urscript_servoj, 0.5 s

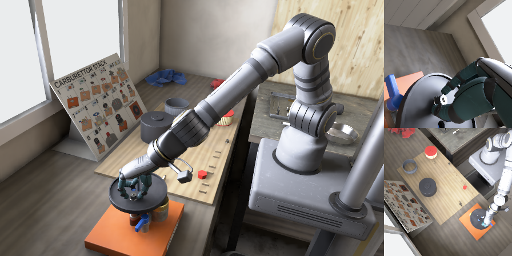R joints -59 27 -14 105 -47 18 64, 440 344 967, 9 -5 -99, 91 42 6, 10, tips 13 24 105, 14 55 105, 6 37 62. Torso joints 586. Base. Camera 209 779 1430, 21 -84 -49, -95 -29 9
servoj([-1.0305, 0.4679, -0.2375, 1.8297, -0.8162, 0.3143, 1.1099])
rq_move(224)
set_thumb([0.013, 0.024, 0.105])
set_index([0.014, 0.055, 0.105])
set_middle([0.006, 0.037, 0.062])
set_torso([0.586])
set_base([0.000, 0.000, 0.0000])

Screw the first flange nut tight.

servoj([-0.9164, 0.4530, -0.1401, 1.8385, -0.7675, 0.2628, 0.9354])
set_thumb([0.013, 0.023, 0.105])
set_index([0.013, 0.055, 0.105])
set_middle([0.005, 0.037, 0.062])
set_base([0.000, 0.000, 0.0001])
